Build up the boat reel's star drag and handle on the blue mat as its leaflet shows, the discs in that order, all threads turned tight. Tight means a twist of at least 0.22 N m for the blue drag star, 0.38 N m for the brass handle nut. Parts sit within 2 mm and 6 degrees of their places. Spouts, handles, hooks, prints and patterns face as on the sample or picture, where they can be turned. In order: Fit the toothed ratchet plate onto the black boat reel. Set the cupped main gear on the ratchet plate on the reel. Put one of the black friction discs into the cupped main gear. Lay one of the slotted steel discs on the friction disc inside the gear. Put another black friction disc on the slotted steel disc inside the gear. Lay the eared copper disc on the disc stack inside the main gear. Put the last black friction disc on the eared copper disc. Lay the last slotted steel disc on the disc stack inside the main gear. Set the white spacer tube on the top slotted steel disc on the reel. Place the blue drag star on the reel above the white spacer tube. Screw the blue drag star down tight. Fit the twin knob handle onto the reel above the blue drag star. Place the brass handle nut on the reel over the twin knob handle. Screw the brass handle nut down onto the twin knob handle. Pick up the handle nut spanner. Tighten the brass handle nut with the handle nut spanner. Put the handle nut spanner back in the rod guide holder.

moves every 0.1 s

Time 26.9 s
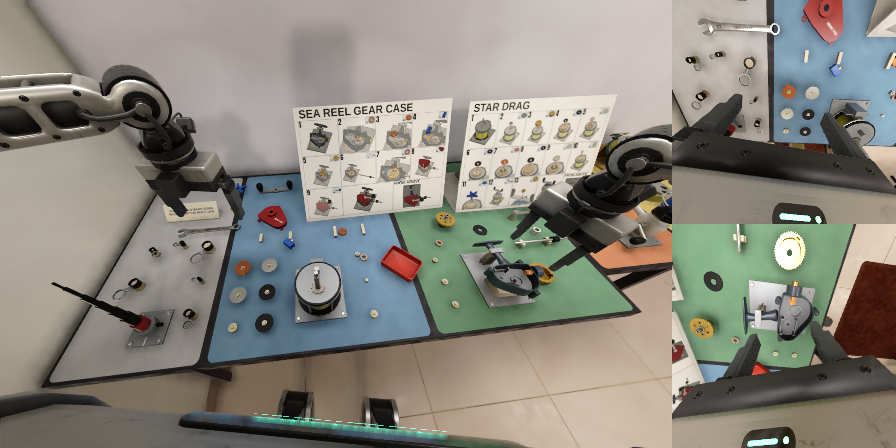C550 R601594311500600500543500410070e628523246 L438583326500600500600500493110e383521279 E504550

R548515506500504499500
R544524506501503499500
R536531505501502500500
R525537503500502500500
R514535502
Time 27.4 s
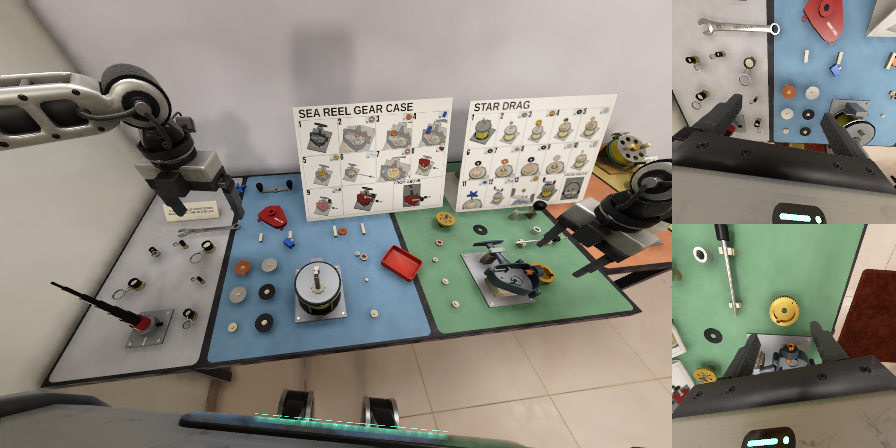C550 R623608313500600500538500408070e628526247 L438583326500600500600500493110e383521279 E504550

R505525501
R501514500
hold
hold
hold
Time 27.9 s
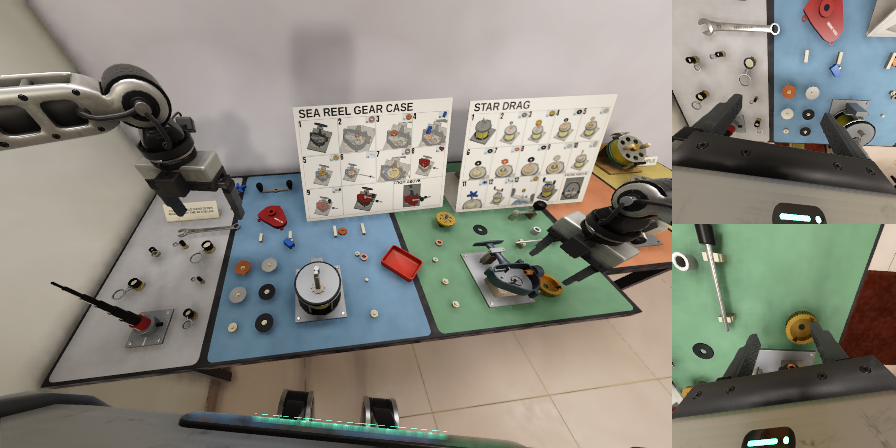C550 R624616313500600500538500408070e627528249 L438583326500600500600500493110e383521279 E504550

hold
hold
R500500494500503500500
R500500486500505500500
R499500476500508500500
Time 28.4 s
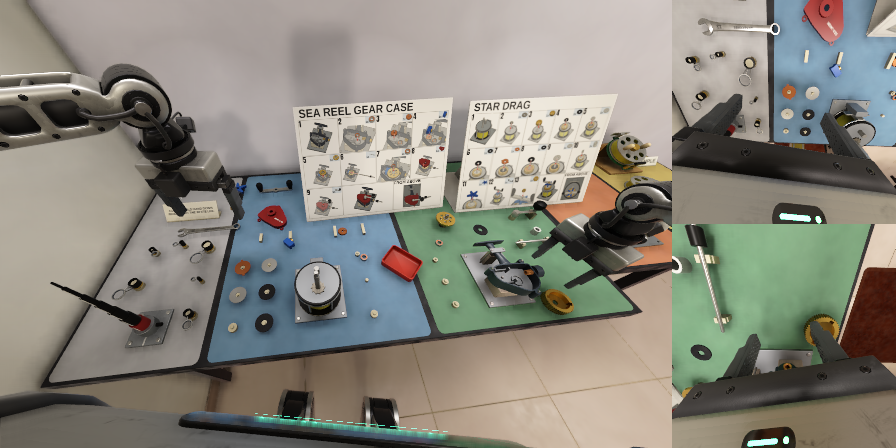C550 R624616311500600500534500406070e628528246 L438583326500600500600500493110e383521279 E504550

R499501470500510500500
R499501474500509500500
R499500482500507500500
R499500491
hold
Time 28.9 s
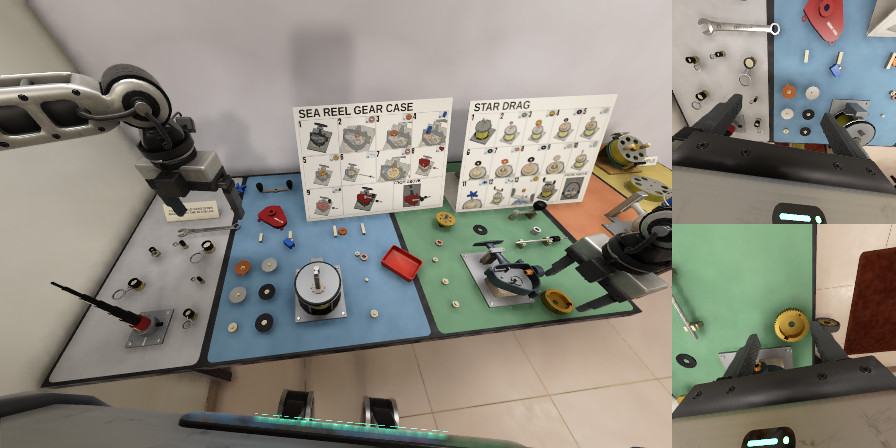C550 R624616299500600500521500402070e630529234 L438583326500600500600500493110e383521279 E504550

hold
R499503496
R499505492
R500508492
R500510495
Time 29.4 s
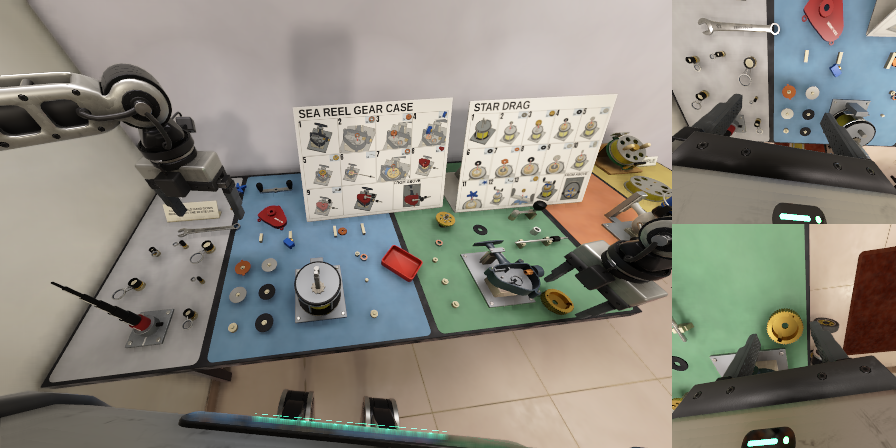C550 R624619296500600500521500402070e630530233 L438583326500600500600500493110e383521279 E504550

R500511498
R500511500
R500511500
R500509500
R500505500
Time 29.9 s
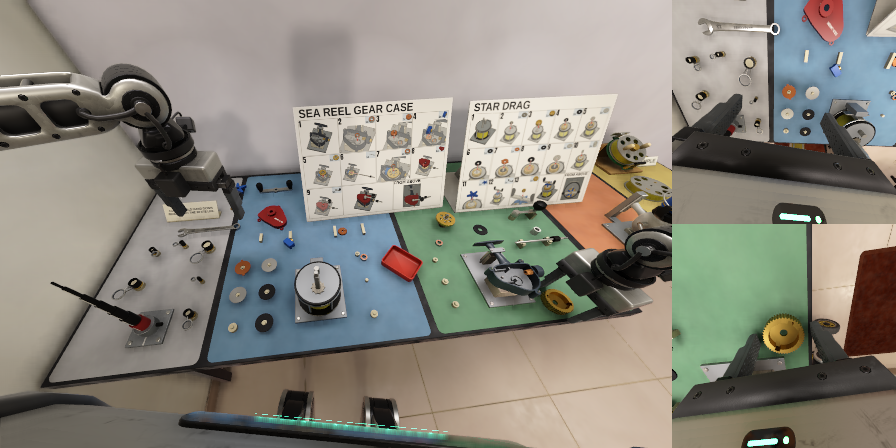C550 R624624296500600500521500402070e630530235 L438583326500600500600500493110e383521279 E504550

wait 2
R500500500500500500460
R500500500500500500460
R500500500500500500460
R500500500500500500490
R500499500500500500490
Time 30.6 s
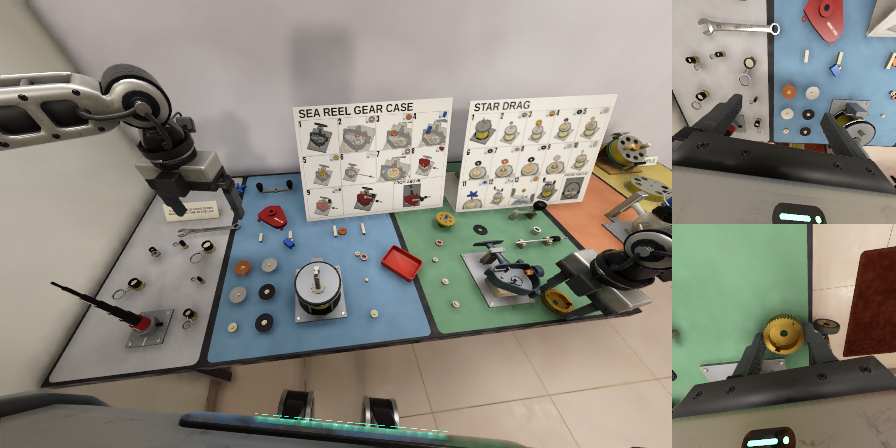C550 R624624296500600500521500402053e630530236 L438583326500600500600500493110e383521279 E504550

R500492500500500500490
R500483501
R500470500
R500458500
R498450500
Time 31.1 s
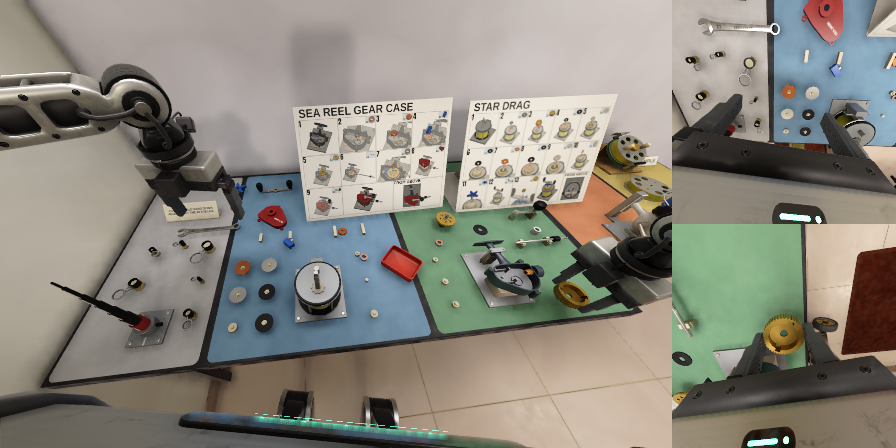C550 R624612296500600500521500402053e630530229 L438583326500600500600500493110e383521279 E504550

R495448500
R487450500500499500500
R478454500500497500500
R466463500499496500500
R456473501499495500500
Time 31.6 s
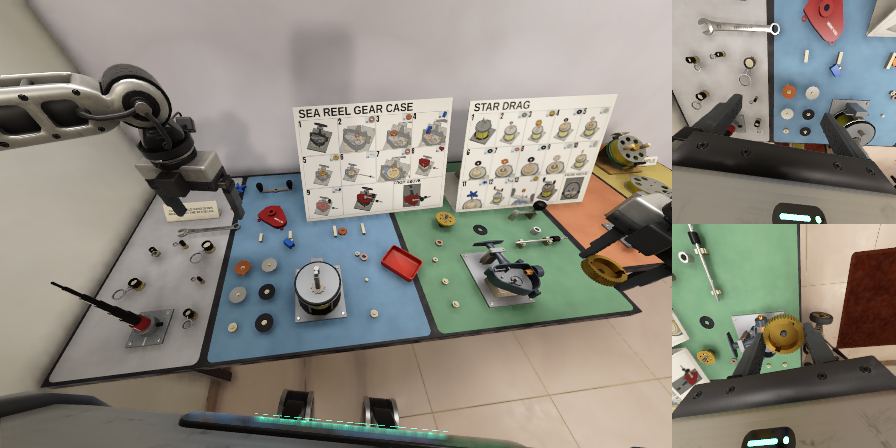C550 R614586296500600500525500403053e630529226 L438583326500600500600500493110e383521279 E504550

R450485501500494500500
R448493500500494501500
R446496500500494501500
R446497500500494501500
R446497500500494501500e493488537
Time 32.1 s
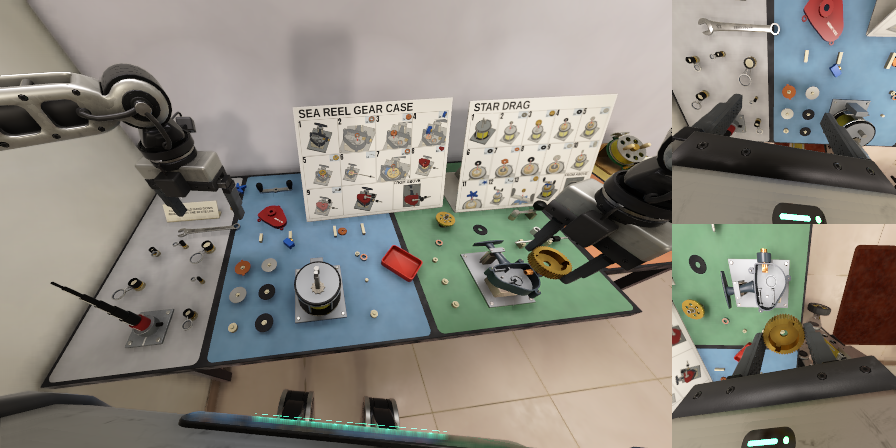C550 R588581297501600500535500406053e629525239 L438583326500600500600500493110e383521279 E504550

R446497500500494500500
R447497501500494500500
R447498500500493501500
R446497500500493501500
R447497500500494500500e470488549
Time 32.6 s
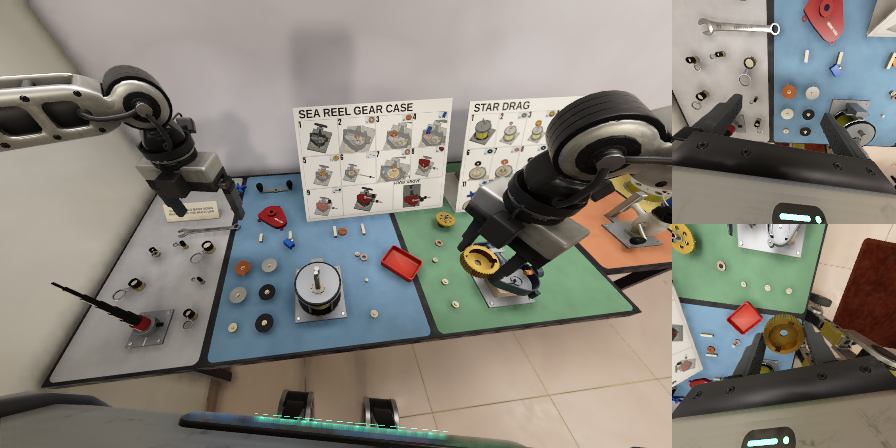C550 R556580296500600500547500412053e620520265 L438583326500600500600500493110e383521279 E504550

R447497501500494500500e463487548
R447497501500494501500e459490544
R446496500500494501500e457492540
R446497500500494501500e454492536
R447497500500494501500
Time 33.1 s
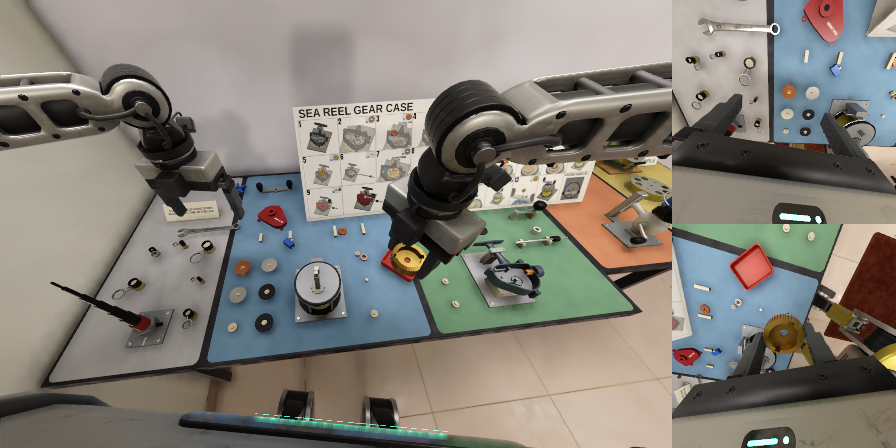C550 R526579297500600500557499418053e597514289 L438583326500600500600500493110e383521279 E504550

R447497500500494500500
R447499500500494500500
R447503500500494501500
R453511500501494501500
R461517500501495501500
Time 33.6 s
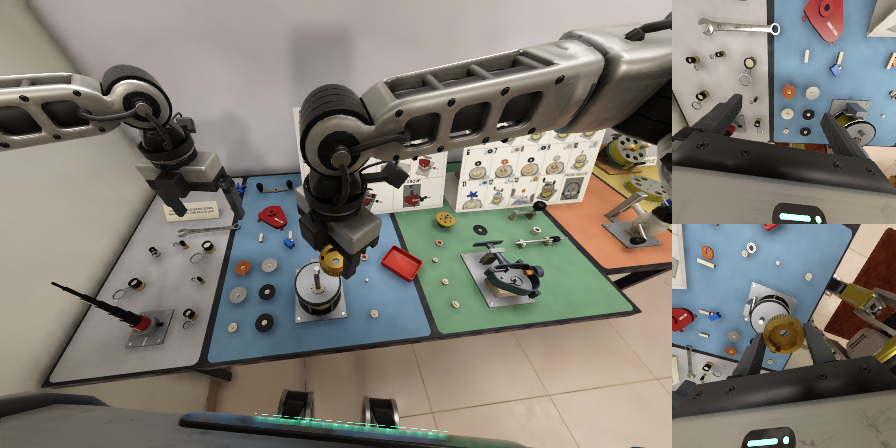C550 R498580297500600500565500424053e569515301 L438583326500600500600500493110e384521279 E504550

R476519501500497500500
R490517501
R498510501
hold
hold
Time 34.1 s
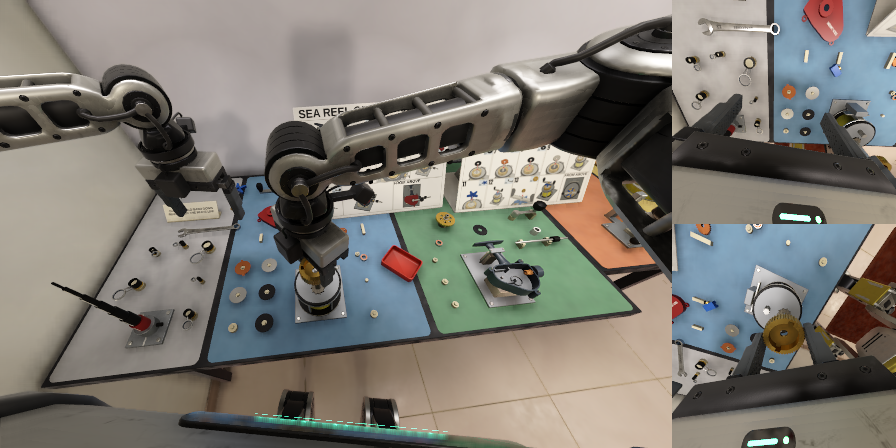C550 R491587297500600500567500426053e562519302 L438583326500600500600500493110e384521279 E504550

hold
hold
R500501499500499500500
R501502499
R501503499
R500504500
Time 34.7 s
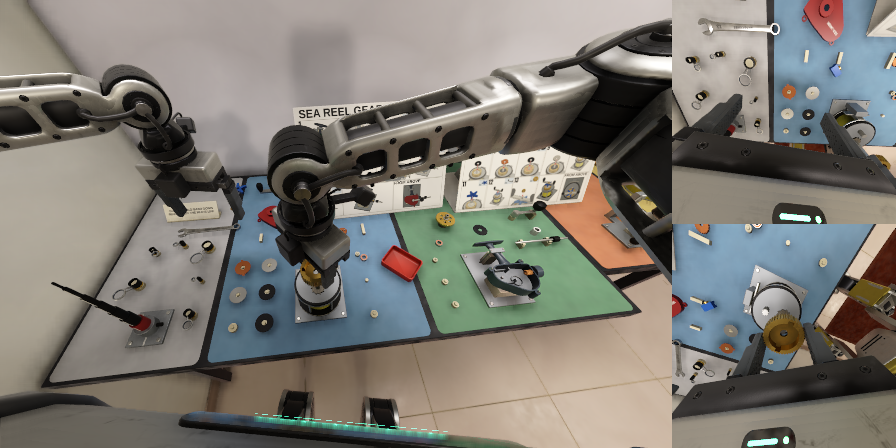C550 R491589297500600500568500427053e562519303 L438583326500600500600500493110e383521279 E504550

R500505500
R500506500
R500505500
R500505500
R500505500
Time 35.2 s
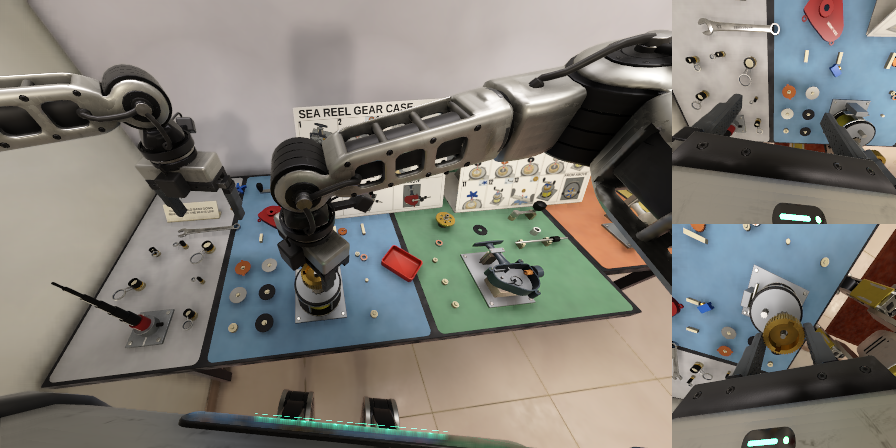C550 R492592297500600500568499427053e562521303 L438583326500600500600500493110e383521279 E504550

R500505500
R500505500
R500506500
R500505500
R500505500
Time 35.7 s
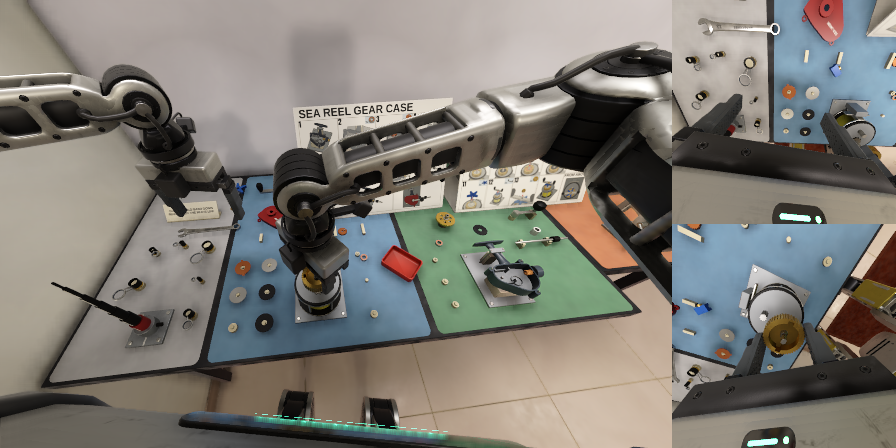C550 R491595297500600500568500427053e561523303 L438583326500600500600500493110e383521279 E504550

R500505500
R500505500
R500505500
R500505500
R500505500
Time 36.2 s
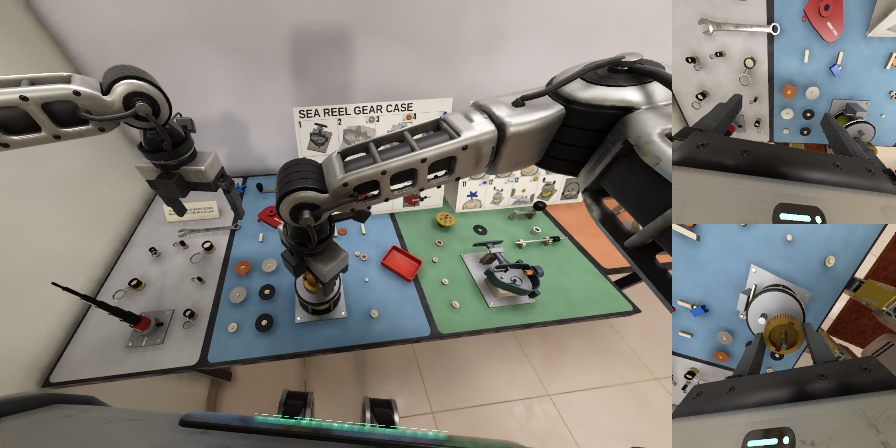C550 R491598297500600500568500427053e561525303 L438583326500600500600500493110e383521279 E504550

R500505500
R500505500
R500505500
R500505500
R500505499
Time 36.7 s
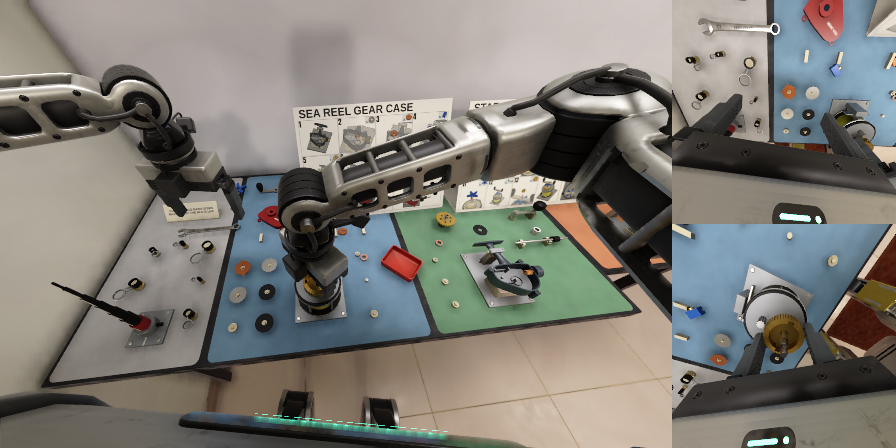C550 R491601297500600500568500427053e560526303 L438583326500600500600500493110e383521279 E504550

R500505499
R500505500e498499500
R500505500
R500504500
R500503500
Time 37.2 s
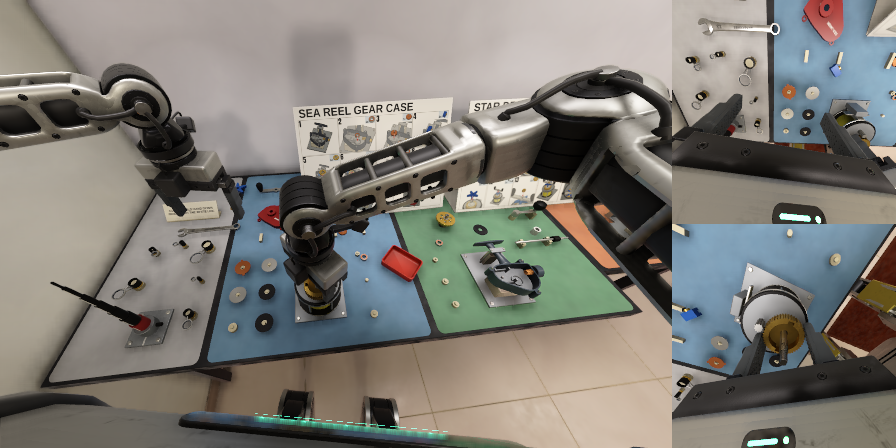C550 R491604297500600500568500427053e560527303 L438583326500600500600500493110e383521279 E504550

hold
hold
R500500500500500500511 L500500500500500500460
R500499500 L500501499500500500460
R500493500 L503504496500502500460
R501483500 L506508490500504500478
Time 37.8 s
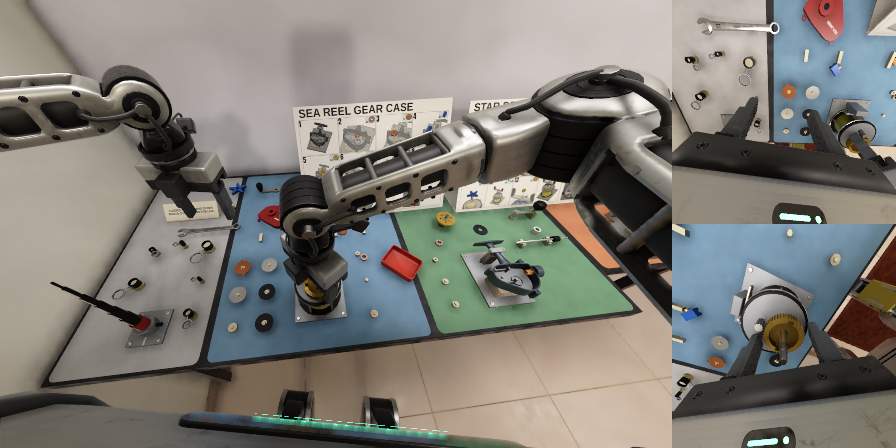C550 R491602297500600500568500427064e560526303 L438584325500600500600500492068e383522279 E504550

R505470502 L511515481500507500500
R510460504 L516522474500509500500e499503500
R521460509 L519527469500511500500
R532466514 L521529467500513500500
R541479518 L522530465500513500500
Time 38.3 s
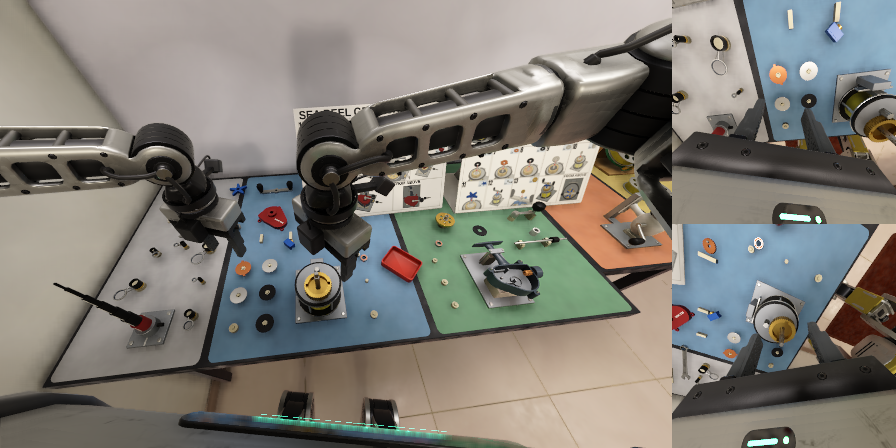C550 R500584301500600500568500427064e571516301 L447597311500600500596500474052e384526280 E504550

R546491521 L522529465500513500500
R549499522 L521529466499513500500
R550501522 L521528467499513500500
R549502521 L520527468500512499500e517513518
R549502522 L518524471500510499500e518514517
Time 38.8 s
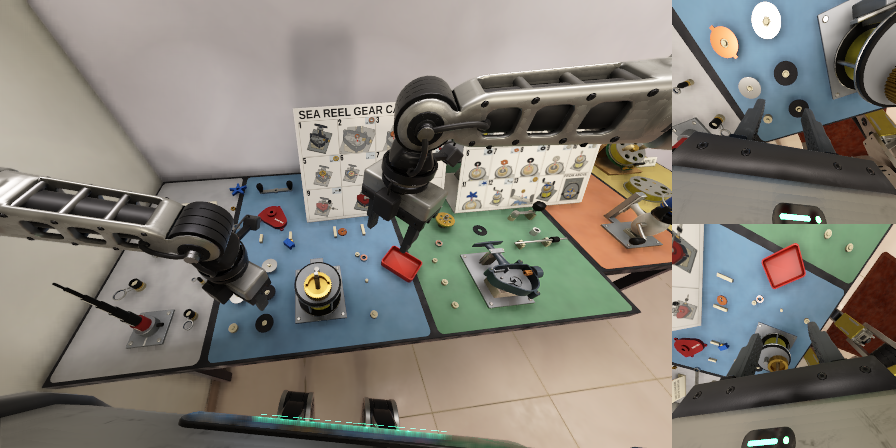C550 R527582312500600500568500427064e595517291 L458612292500600500587500451052e391533288 E504550

R549502522 L513517479500507500500
R549502522 L508511486500505500500
R547503521 L503506493
R542502519e518501483
R531501514
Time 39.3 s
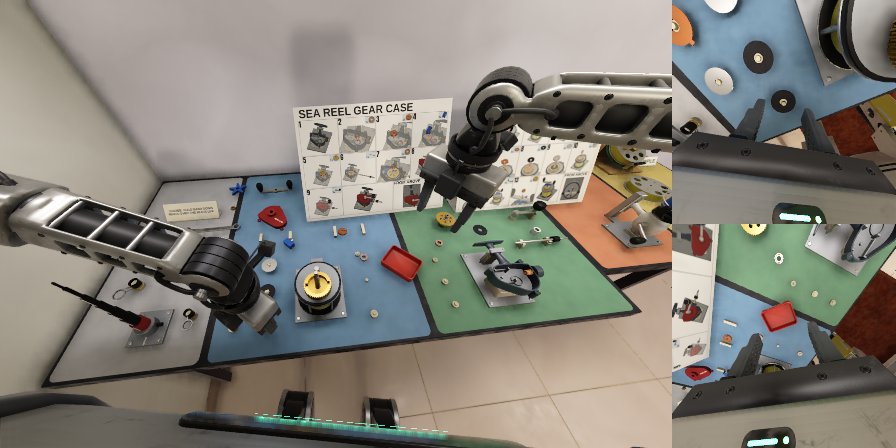C550 R553583324500600500568500427064e609519280 L462618285500600500583500444052e395537292 E504550

R520500509
R510501504
hold
hold
hold
hold
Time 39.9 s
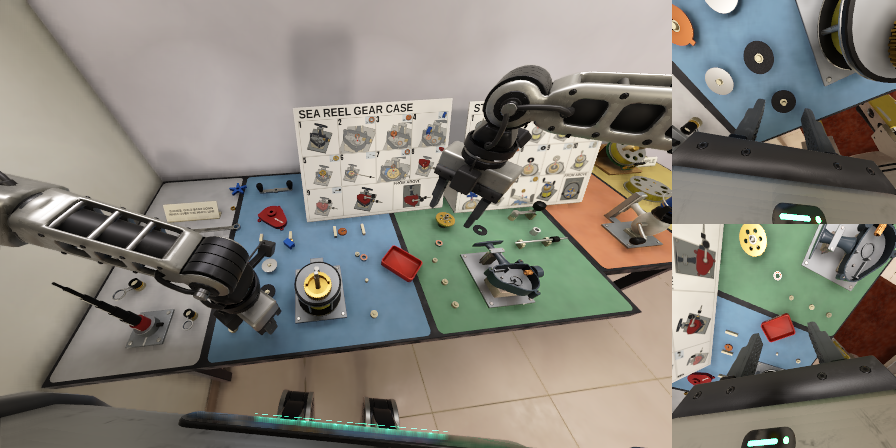C550 R558584326500600500568500427064e611520278 L462618286500600500583500444052e395537292 E504550

L500504501
L500508501
L500510500
L500510500
L500510500
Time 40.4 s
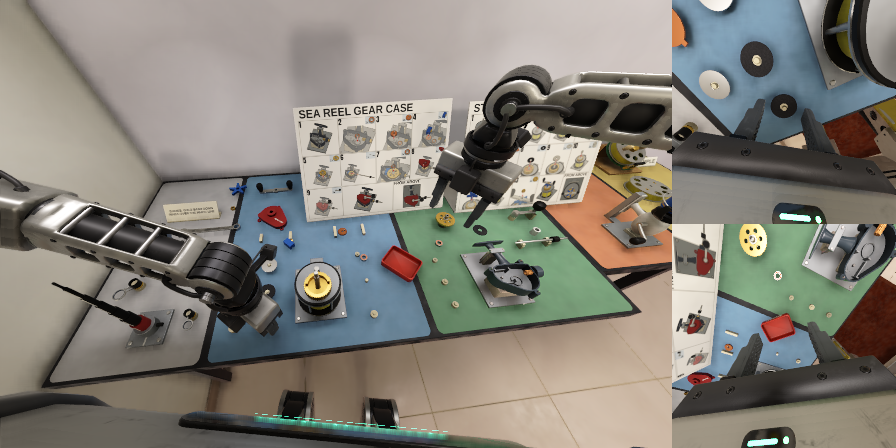C550 R558583326500600500568500427064e611520278 L462622286500600500583500444052e396539292 E504550

L500508500
L500504500
hold
hold
L500500500500500500460
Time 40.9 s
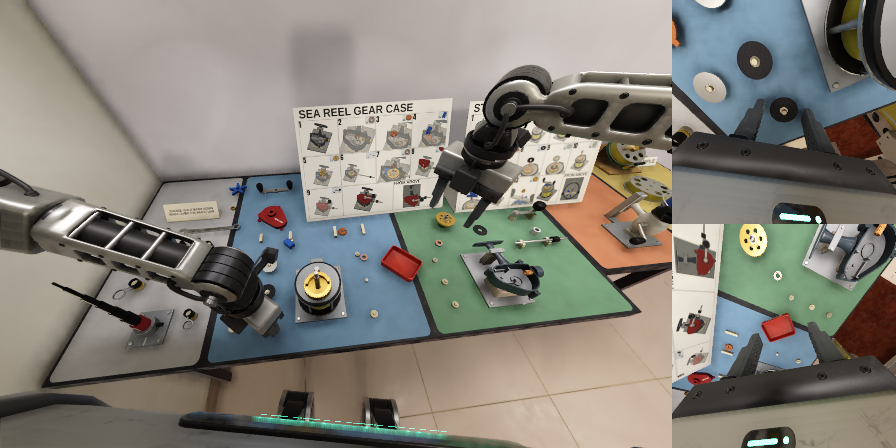C550 R558583326500600500568500427064e611520278 L462624286500600500583500444052e396541292 E504550

L500500500500500500460
L500500500500500500460
L500500500500500500490
L500496500500500500490
L501490500500500500490
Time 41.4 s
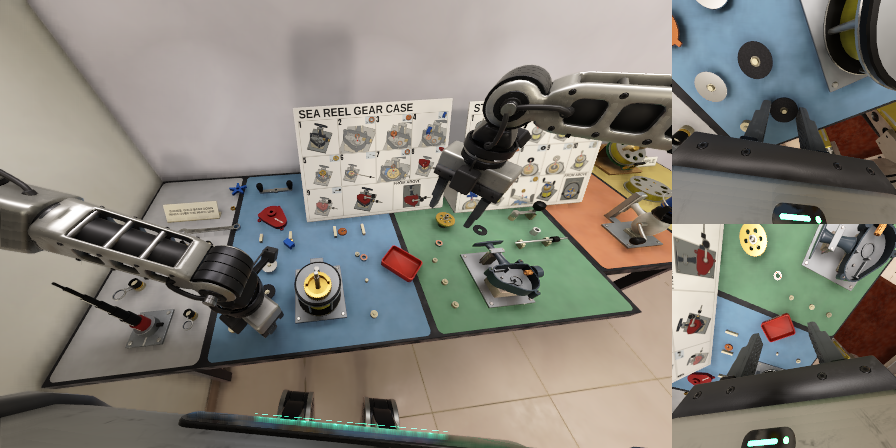C550 R558583326500600500568500427064e611520278 L462623286500600500583500444037e396540292 E504550

L504480502
L508469504
L515462506
L522459508
L527460511
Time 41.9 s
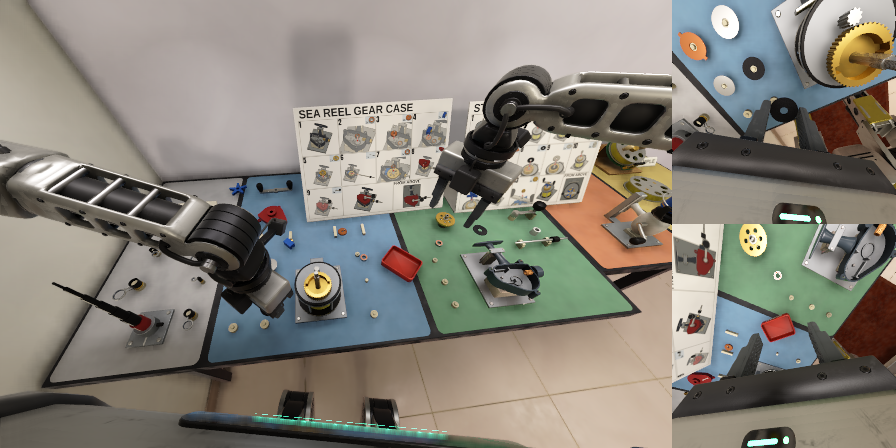C550 R558583326500600500568500427064e611520278 L469606288500600500583500444037e400532297 E504550

L529461512
L530462512e527477516
L531462512e528475514
R500499500 L530470512
L529485511
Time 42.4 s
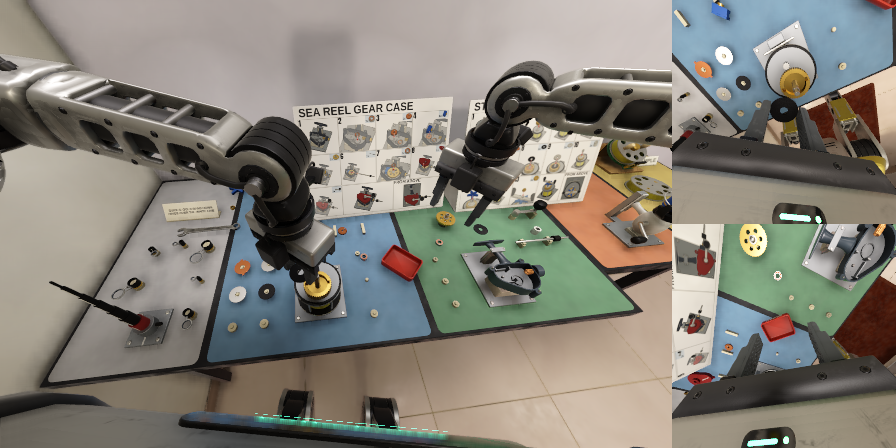C550 R558582326500600500568500427064e611519278 L487585296500600500583500444037e415519305 E504550

L522501508
L511510505
L503511502
L500506500
hold
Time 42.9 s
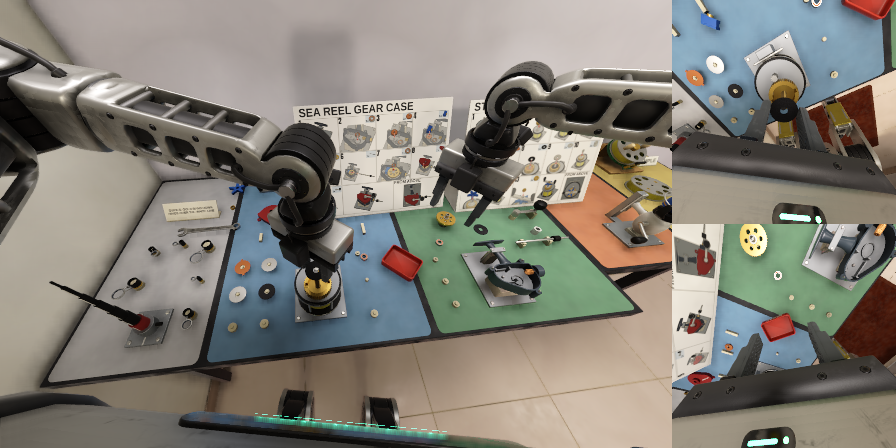C550 R558582326500600500568500427064e611519278 L492588297500600500583500444037e421521307 E504550

hold
L500501500
L499503500
L499504500
L500505500
L500506500
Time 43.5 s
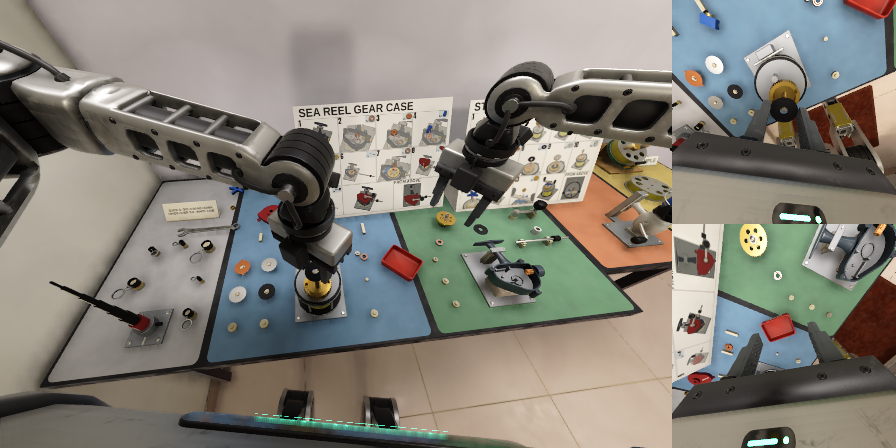C550 R558583326500600500568500427064e611519278 L491589297500600500583500444037e421522307 E504550

L500506500
L500505500
L500505500
L500505500
L500505500
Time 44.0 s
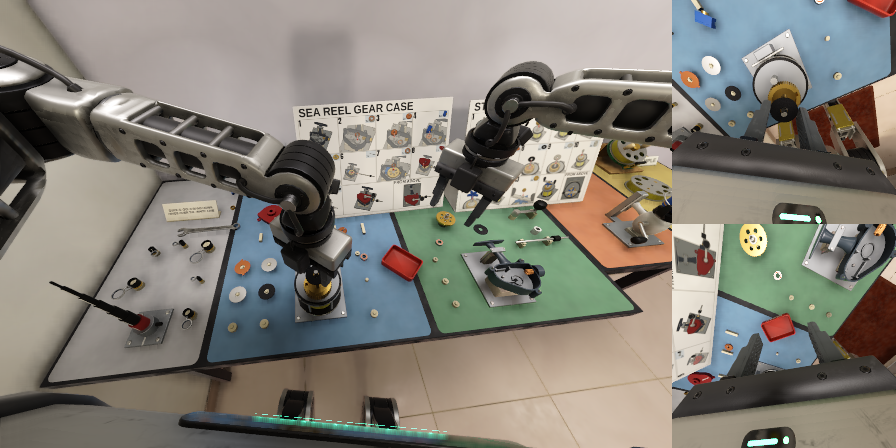C550 R558583326500600500568500427064e611519278 L491592297500600500583500444037e421524308 E504550

L500505500
L500505500
L500506500
L500506500
L500505500
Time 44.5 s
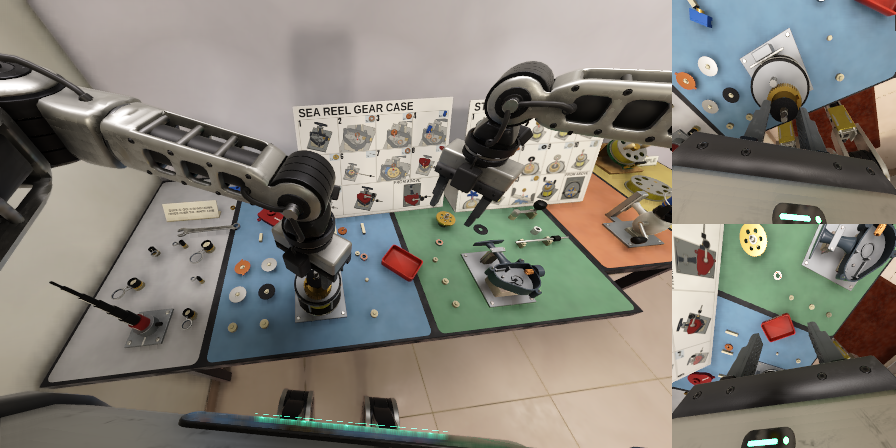C550 R558583326500600500568500427064e611519278 L491595297500600500583500444037e422526308 E504550

L500505500
L500505500
L500505500
L500505500
L500506500
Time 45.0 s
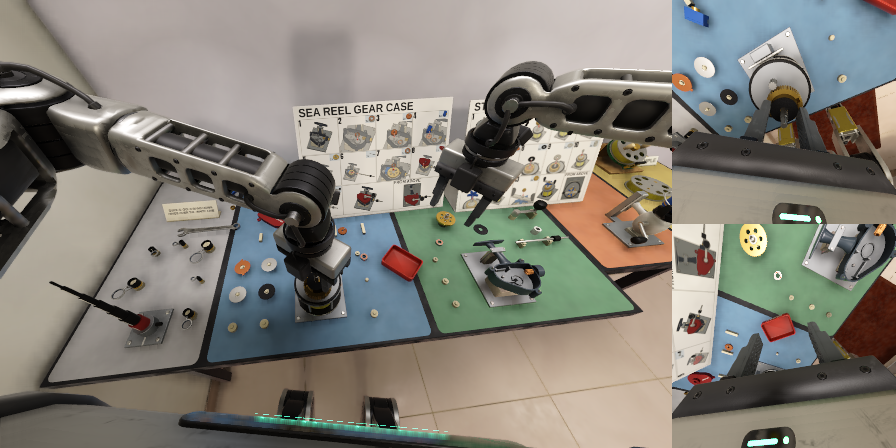C550 R558583326500600500568500427064e611519278 L491598297500600500583500444037e422527308 E504550

L500506500
L500505500
L500503500
hold
hold
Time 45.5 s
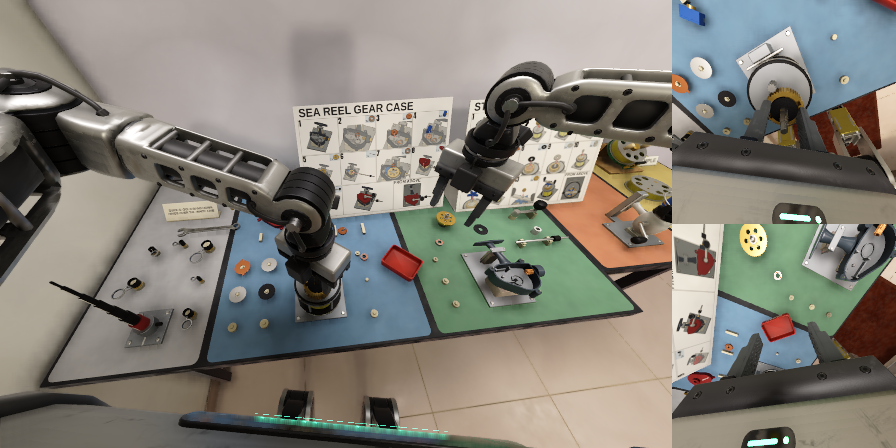C550 R558583326500600500568500427064e611519278 L491601297500600500583500444037e422529308 E504550

L500500500500500500515
hold
hold
hold
L500499500
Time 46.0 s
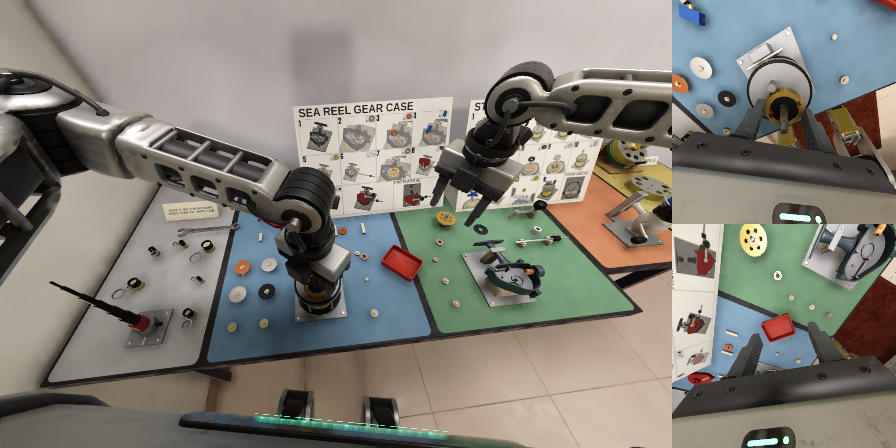C550 R558583326500600500568500427064e611519278 L491601297500600500583500444052e422529308 E504550

L500493500
L500484500
L498470500
L493461501
L480468502e477478489
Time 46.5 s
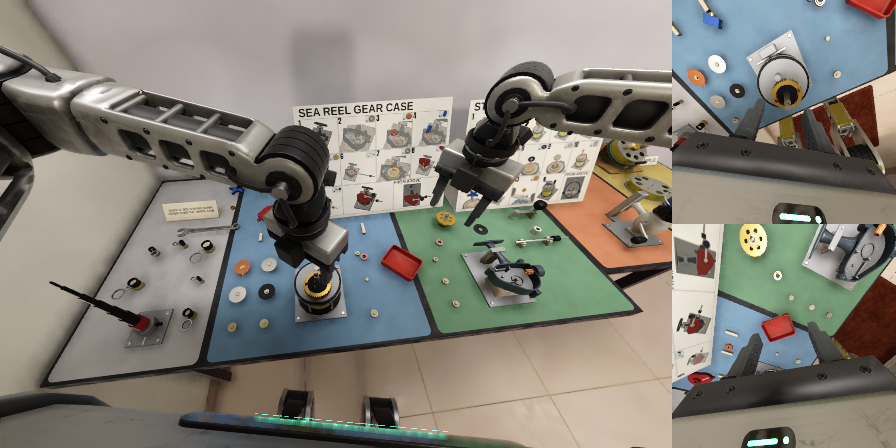C550 R558583326500600500568500427064e611519278 L489587298500600500583500444052e419522307 E504550

L467485502
L460508502
L459527503
L460536503
L461537503
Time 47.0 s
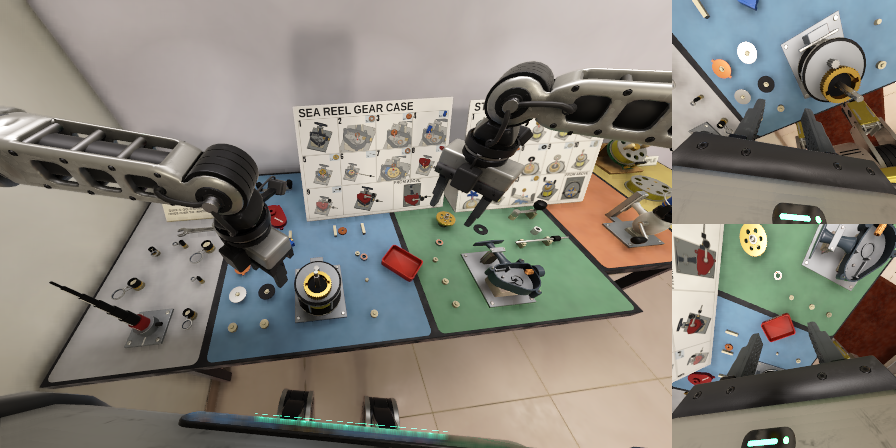C550 R558583326500600500568500427064e611519278 L467596299500600500583500444052e399525296 E504550

L460536503
L460535503
L463534503
L466531503e481506476
L475523502
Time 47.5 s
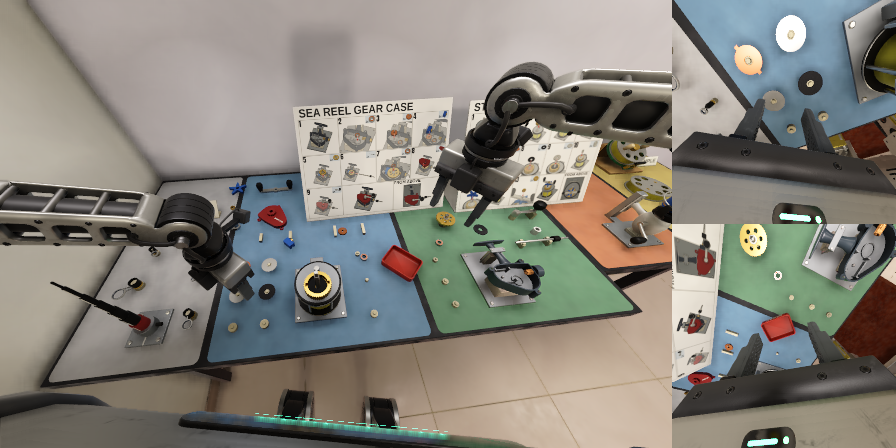C550 R558583326500600500568500427064e611520278 L447615301500600500583500444052e385533281 E504550

L484514501
L492506501
hold
L500500500
hold
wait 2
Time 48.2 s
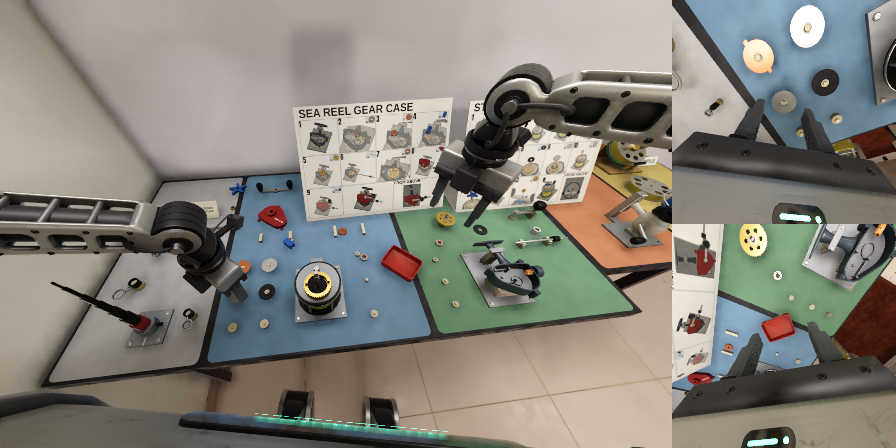C550 R558583326500600500568500427064e611520278 L444618301500600500583500444052e383533278 E504550

L501504500
L500508500
L500511500
L500511500
L500509500
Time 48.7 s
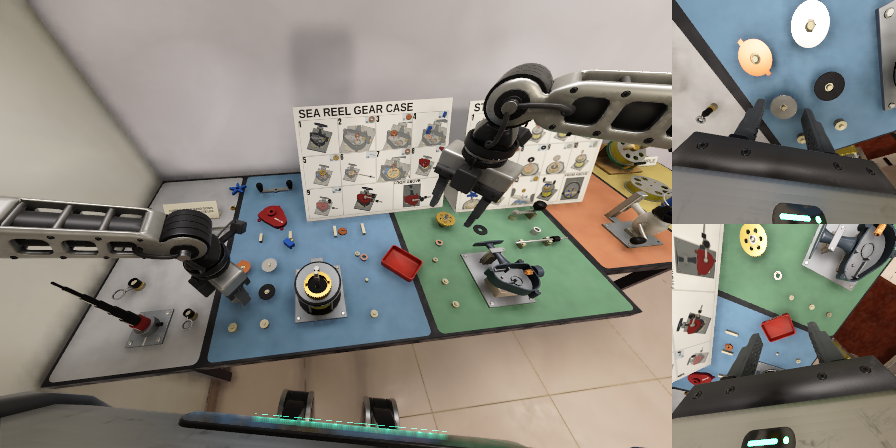C550 R558583326500600500568500427064e611520278 L444622301500600500583500444052e384535279 E504550

L500507500
L500504500
hold
hold
L500500500500500500460
L500500501500500500460
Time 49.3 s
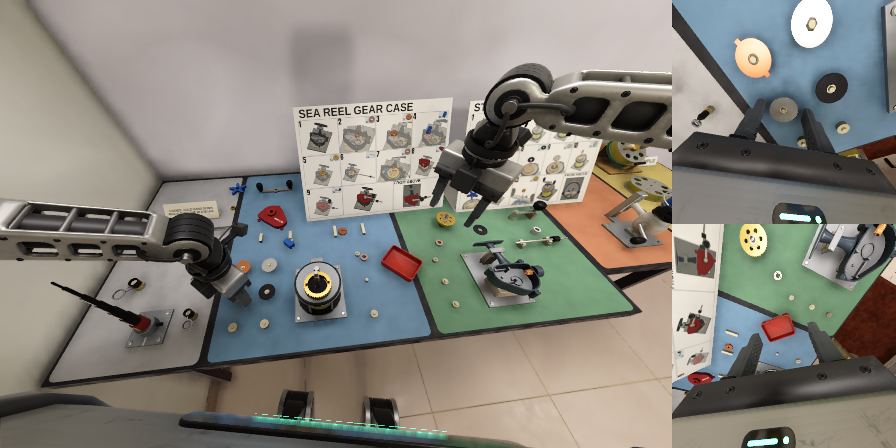C550 R558583326500600500568500427064e611520278 L444624301500600500583500444043e384536279 E504550

L500500501500500500460
L500500500500500500490
L500499500500500500490
L501493500500500500490
L503485500
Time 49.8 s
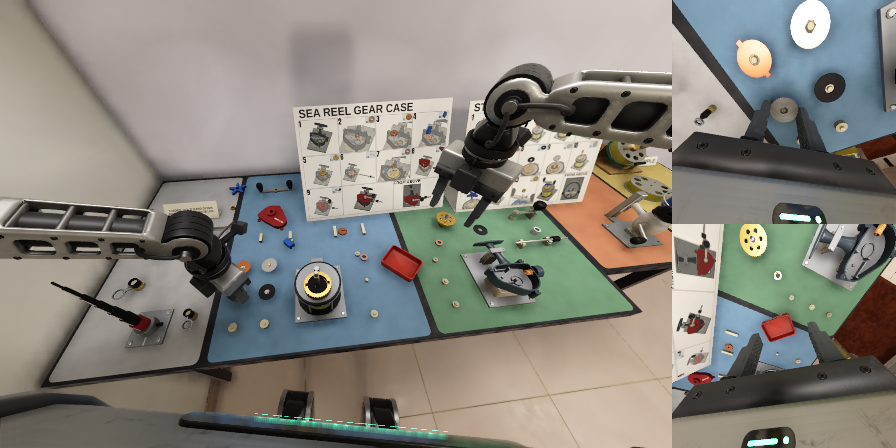C550 R558583326500600500568500427064e611520278 L444623301500600500583500444036e384536279 E504550

L509475499
L517467498500499500500
L527464498500498500500
L534465497500498500500e518486525
L538466497500498500500
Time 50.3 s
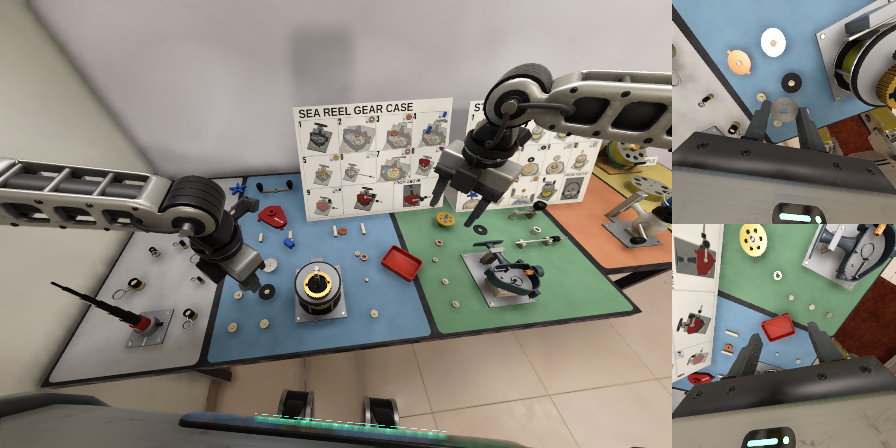C550 R558583326500600500568500427064e611520278 L458604300500600500584500446036e388530285 E504550

L539468497500498500500
L539469497500498500500
L539469497499498500500
L540469497499498500500
L540472497500498499500e539483521
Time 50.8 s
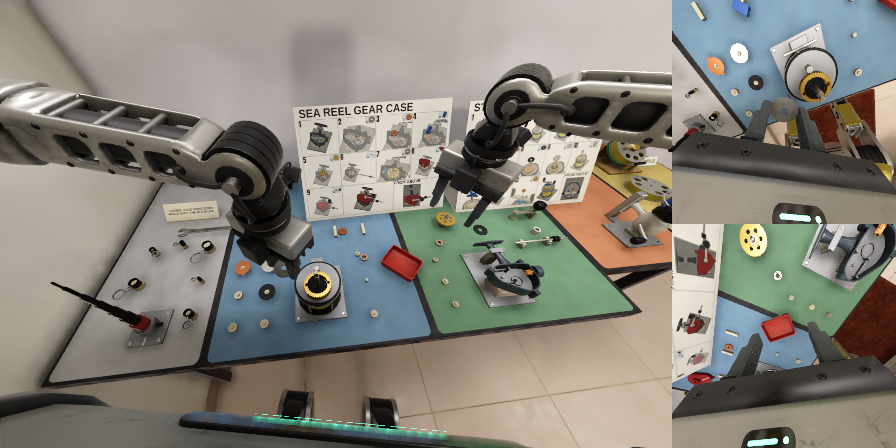C550 R558583326500600500568500427064e611520278 L480586298500600500586500450036e406522301 E504550

L538486497500498499500e538488518
L533501497500498500500
L520511498
L507514500
L501509500
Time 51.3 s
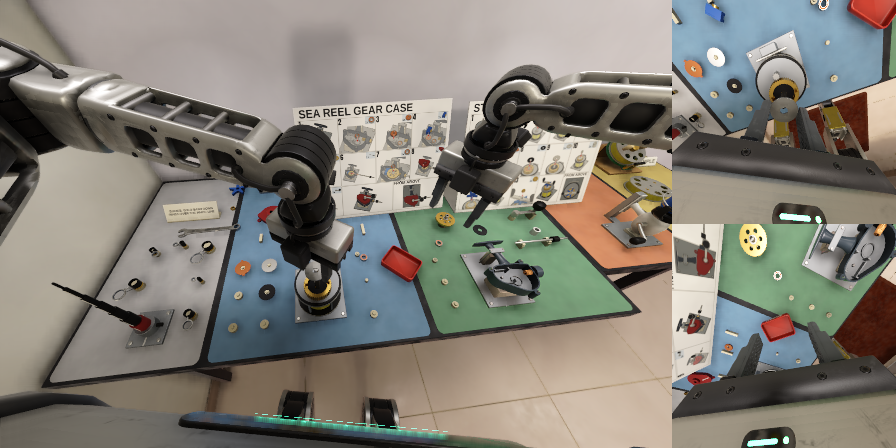C550 R558583326500600500568500427064e611520278 L491589297500600500588500452036e421521308 E504550

hold
hold
L499501500
L499502501500501500500
L499503501500502500500
L500504500
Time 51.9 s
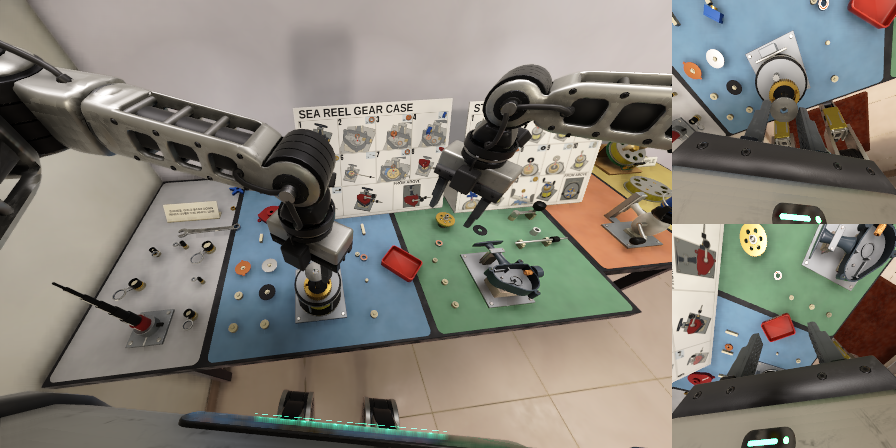C550 R558583326500600500568500427064e611520278 L491589297500600500587500450036e421522308 E504550

L500505500
L500505500
L500505500
L500505500
L500505500
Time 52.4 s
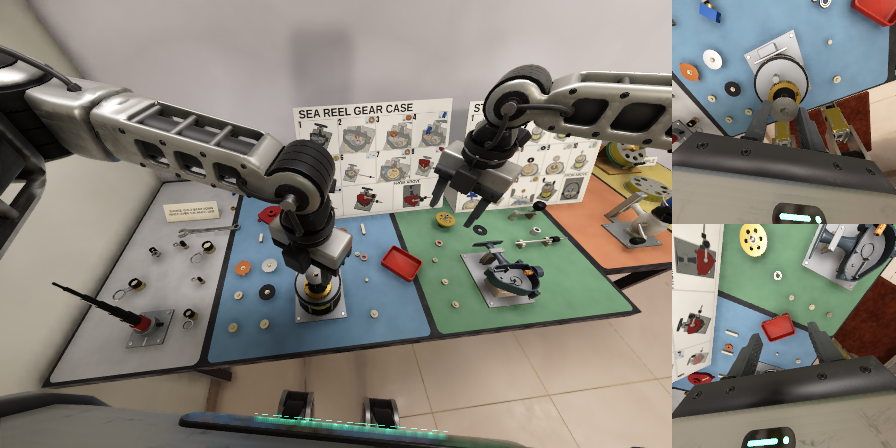C550 R558583326500600500568500427064e611520278 L491592297500600500587500450036e421524308 E504550

L500505500
L500505500
L500506500
L500506500
L500505500
